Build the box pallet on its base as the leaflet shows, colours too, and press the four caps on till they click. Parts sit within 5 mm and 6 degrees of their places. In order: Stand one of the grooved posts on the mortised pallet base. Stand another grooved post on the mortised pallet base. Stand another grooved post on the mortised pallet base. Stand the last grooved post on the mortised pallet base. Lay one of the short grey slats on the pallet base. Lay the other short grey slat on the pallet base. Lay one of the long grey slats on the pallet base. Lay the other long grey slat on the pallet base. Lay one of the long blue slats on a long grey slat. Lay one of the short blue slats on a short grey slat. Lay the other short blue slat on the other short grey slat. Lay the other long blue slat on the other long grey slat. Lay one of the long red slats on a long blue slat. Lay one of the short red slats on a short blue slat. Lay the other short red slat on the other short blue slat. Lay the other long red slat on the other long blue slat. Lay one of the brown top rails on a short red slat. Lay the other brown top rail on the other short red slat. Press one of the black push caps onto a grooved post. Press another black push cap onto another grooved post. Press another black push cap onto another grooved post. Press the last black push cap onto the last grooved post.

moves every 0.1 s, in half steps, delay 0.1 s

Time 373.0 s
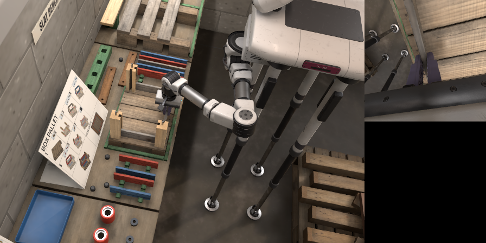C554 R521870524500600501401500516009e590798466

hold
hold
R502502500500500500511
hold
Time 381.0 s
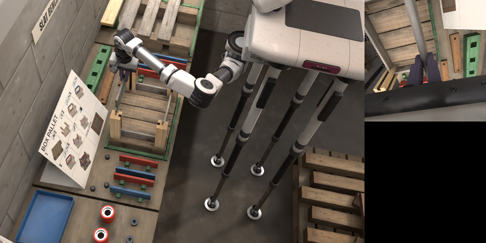C554 R472825533500600501401500517009e547779483

R500536502
R500540500500498500500
R502532500
R502528500
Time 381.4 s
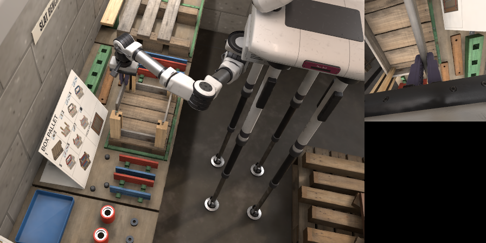C554 R472832533500600501401500516009e546782482

R500530500
R500540500
R500552500
R500570500e497542492
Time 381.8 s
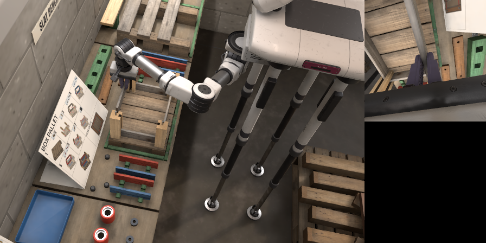C554 R472839533500600501401500516009e546785481

R500584500
R500592500
R500590500
R500580500
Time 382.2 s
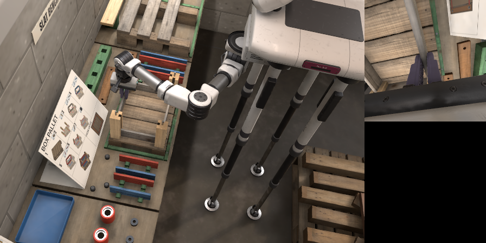C554 R472857533500600501401500516009e546794480

R500570500
R500552500
R500534500
R500516500
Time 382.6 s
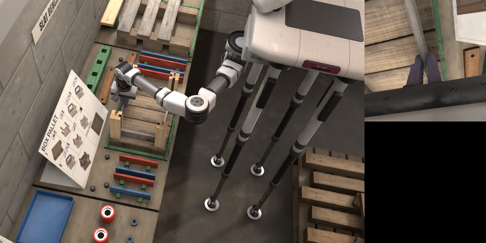C554 R472871533500600501401500516009e545801480

hold
hold
R500504498498500500511
hold
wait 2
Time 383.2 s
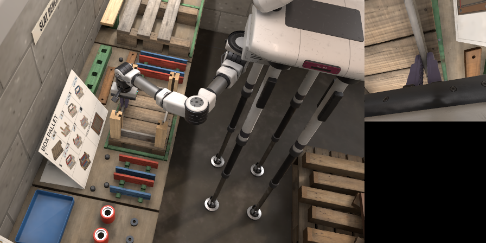C554 R472871533500600501401500516009e544802480

hold
hold
R502486500
R500462500
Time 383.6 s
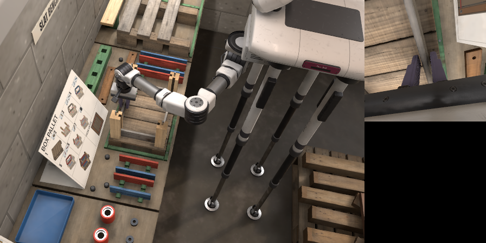C554 R472872533500600500401500516020e544802480

R502436502500502500500
R507418507500506500500
R526418520500516500500
R551430541500530500500
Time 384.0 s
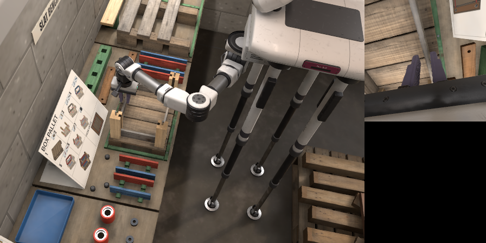C554 R473860533500600500402500518020e545796480

R569450562500542500500e514482495
R575470581502554498500
R570490592500562498500
R557508603500566498500
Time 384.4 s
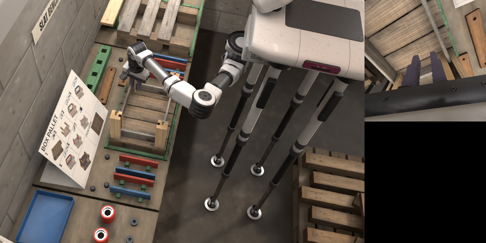C554 R486849545499600500411499545020e548791479

R541524610500564498500
R524538613502564498500
R510548613502562498500
R502554611500560500500
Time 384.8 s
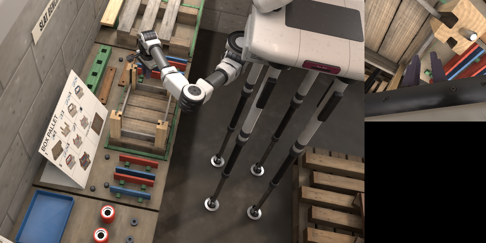C554 R495853567500600500441500581020e536792486

R499556610500558500500e419536577
R499556610502558500500e424542586
R497554606502556500500
R498550598500554500500
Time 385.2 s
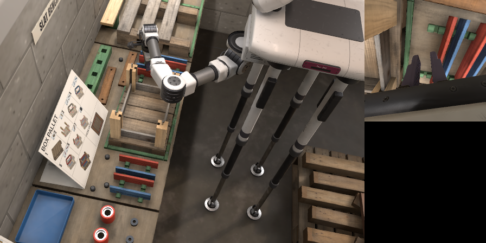C554 R496865590501600500480500598020e519799503

R499542582500544500500
R499530558502532502500
R501518534502518500500
R499506514
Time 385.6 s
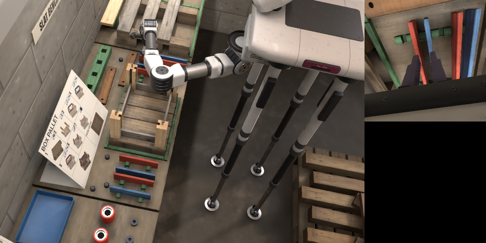C554 R496874607501600500513500599020e510804519

hold
hold
hold
R528502496
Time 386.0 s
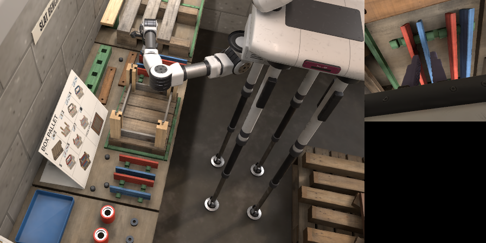C554 R495874609501600500516500599020e509805520

R557508491
R575510488
R577514487
R555530491
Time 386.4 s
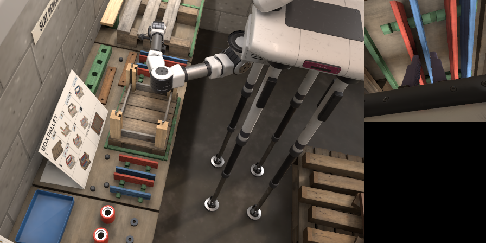C554 R507876607501600500516500599020e510805518

R526546496500500500500
R508550499
R502542500
R500524500
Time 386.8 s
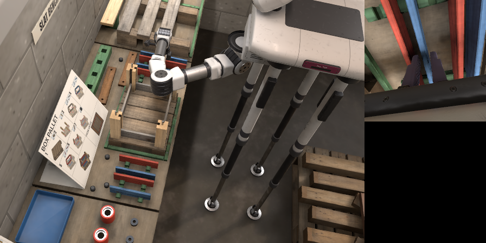C554 R513885606500600500515500599020e511809517

R500508500
hold
hold
R500500500500500500480
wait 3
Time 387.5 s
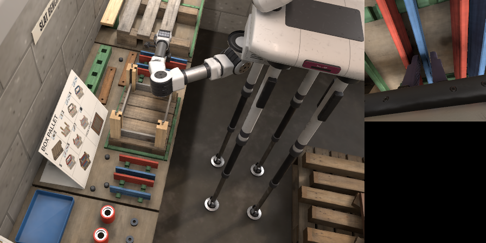C554 R513887606500600500515500599020e511810517

hold
hold
R500486500
R500462500
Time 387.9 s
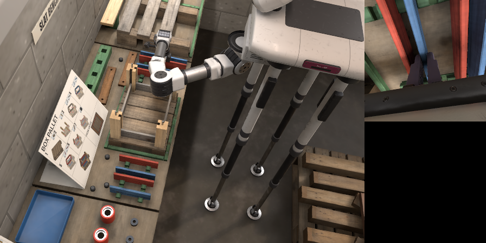C554 R513887606500600500515500599009e511810517

R500430500e501470494
R498402500e503456490
R489388491500494500500e509448487
R474386478500482500500
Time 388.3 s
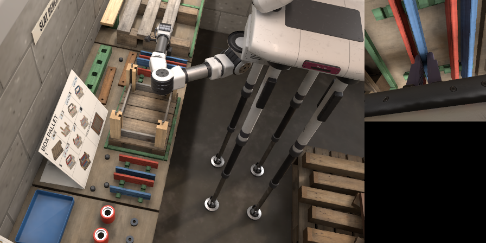C554 R513874606500600500516499599009e511805516

R457396462500470498500
R440404449500462500500
R431414440500456500500
R429418438500452500500
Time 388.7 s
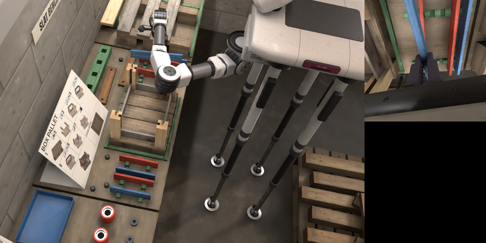C554 R504851599500600501497499600009e516793509

R429420438498452500500
R429420436498452500500
R432424428500450500500
R435432418500446500500e532474473
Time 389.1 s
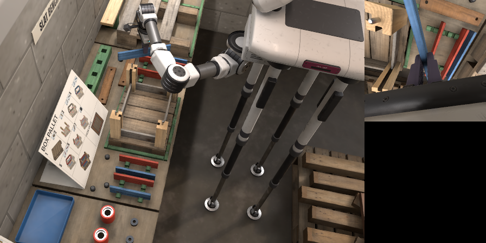C554 R489834586500600501463500593009e523784502

R442446407500442500500
R453464394498438500500
R466480385498436502500
R476498380500438502500
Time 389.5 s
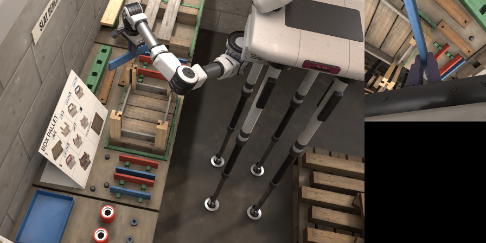C554 R477823567501600501428500569009e531779496

R484510380500440500500
R490516387498444500500
R494516407498454500500
R498512434500468500500
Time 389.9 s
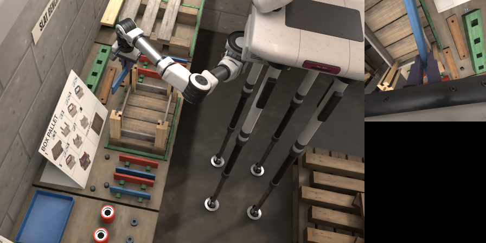C554 R473824542500600501405500532009e542778486

R497508460500482500500e515510487
hold
hold
hold
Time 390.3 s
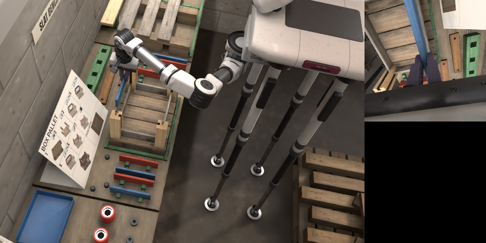C554 R472825533500600501401500517009e547780483

R502500500
R500500500500498500500
R500500500
R500500500500500500500
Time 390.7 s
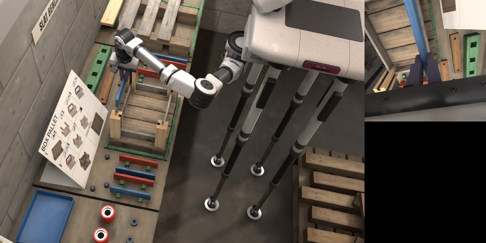C554 R472825533500600501401500516009e547780483

R500510500
R500532500
R500544500
R500540500
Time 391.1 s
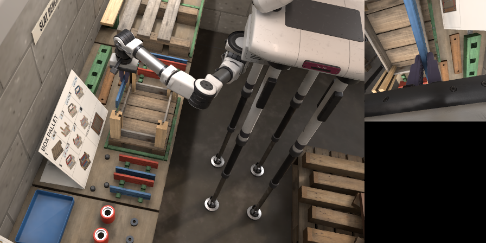C554 R472828533500600501401500516009e547781482

R500532500
R500532500
R500546500
R500566500
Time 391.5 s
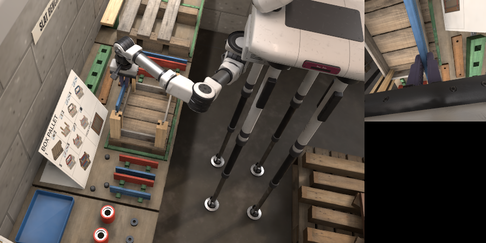C554 R472836533500600501401500516009e546784481

R500582500
R500586500
R500576500
R500554500
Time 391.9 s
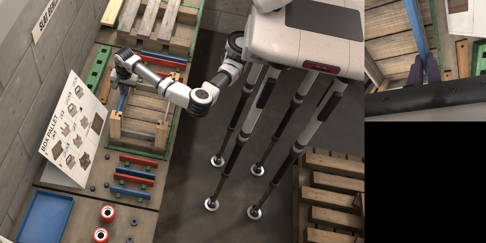C554 R472852533500600501401500516009e546792480

R500530500
R502512500
hold
hold
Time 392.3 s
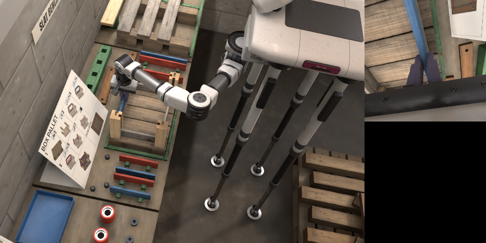C554 R472860533500600501401500516009e545795480

hold
R500502500500500500511
hold
hold
hold
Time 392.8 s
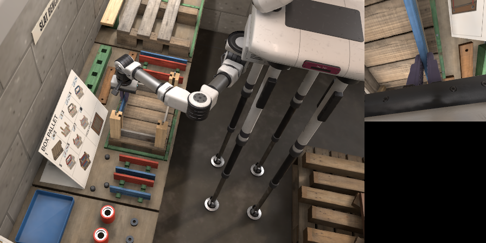C554 R472860533499600501401499516009e546795480

hold
hold
R500486500
R500462500e500488502
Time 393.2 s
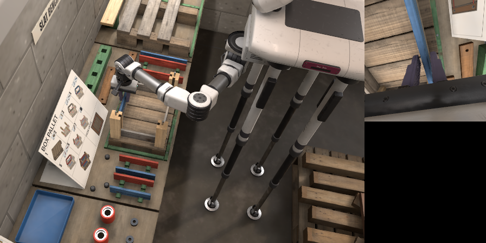C554 R472860533500600501401500516020e545795480

R503446494500502500500
R508448481500508500500
R518464457500520500500
R528484428500534498500
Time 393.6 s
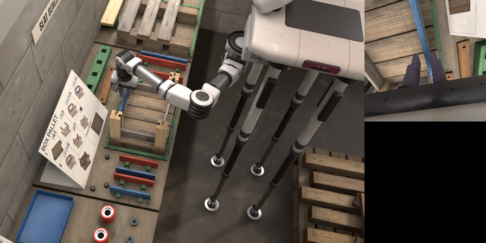C554 R473851531499600501402499518020e547792479

R538496405500544498500
R546500392500550500500
R548500386500552500500
R546502384500554500500
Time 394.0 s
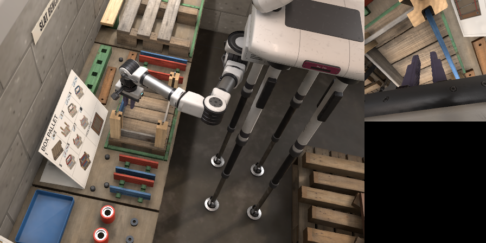C554 R480849513500600501411499546020e561792472

R540508383500556500500e570522480
R532514382498556500500e560522485
R522522381498556500500e543526490
R512530381500554498500
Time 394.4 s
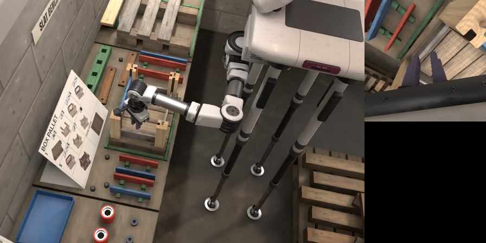C554 R488850488499600501436499577020e576796468

R498540381500552498500
R486548384500552500500
R477554390498550502500
R473556393498548500500
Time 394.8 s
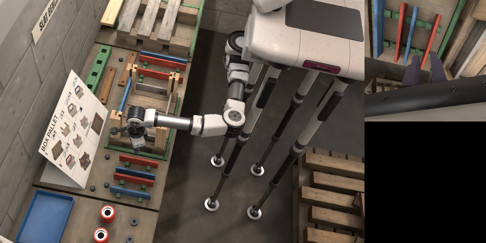C554 R488858463500600501470499595020e578802467

R469556397498546500500
R468552405498544500500
R473544421498536502500
R481530442498526502500
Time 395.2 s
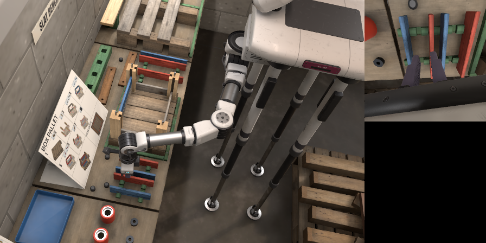C554 R482870442500600501503499600020e567808469

R489518465498516502500
R493508485
hold
R498500502500500500500
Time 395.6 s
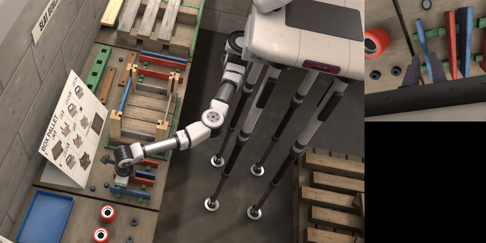C554 R479874433499600501516499599020e561810472

hold
hold
hold
R520504496
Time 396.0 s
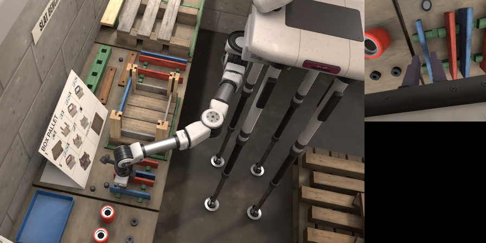C554 R479874433499600501516499599020e561810472

R545508492
R557514489
R553520491
R535534495
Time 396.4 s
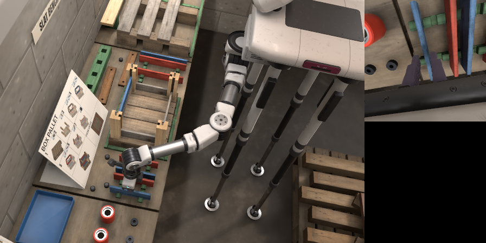C554 R488876431499600500516500599020e569811469

R514546497
R502548500
R500538500
R500520502
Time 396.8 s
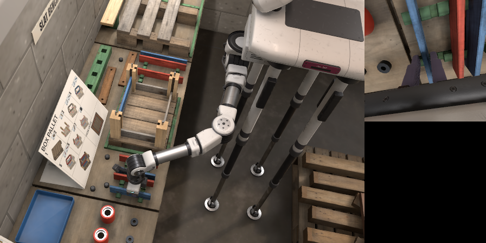C554 R491885431499600501516499599020e572815469

hold
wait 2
R500500498500502500480
hold
R500500500500500500500
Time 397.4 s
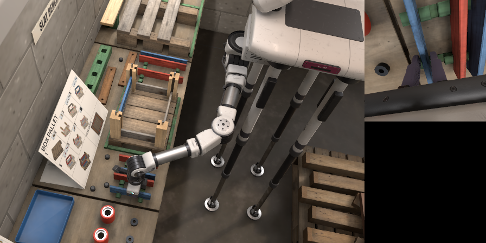C554 R491887431499600501516499599020e572816469

hold
hold
hold
hold
hold
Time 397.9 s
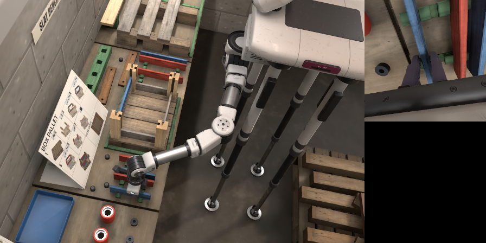C554 R491887431499600501516499599015e572816469

hold
hold
R500486500
R500460500
R500434500
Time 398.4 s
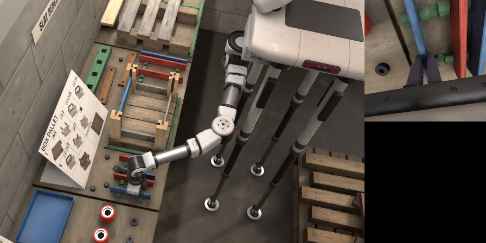C554 R491886431499600501516499599009e572816469

R500418502
R501410514
R503406536e523462494
R503404556e530460497
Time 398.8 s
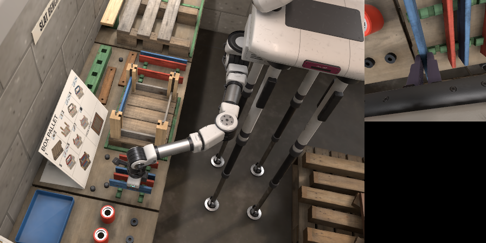C554 R491870432499600500516500599009e574807468

R504402571
R503402579
R503402581
R505408585
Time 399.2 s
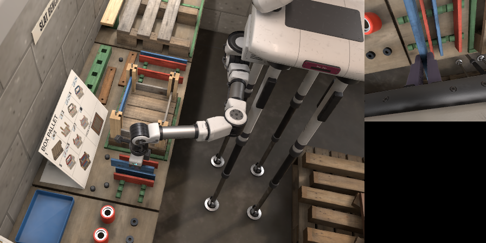C554 R492849446499600500516500599009e580798467

R506416595
R505428603
R506442611
R506458615
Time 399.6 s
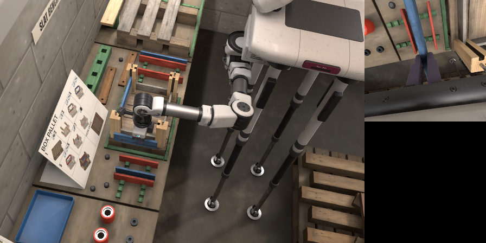C554 R494832465499600500516500599009e583788468

R506474613
R504488597
R502496572
R502500544
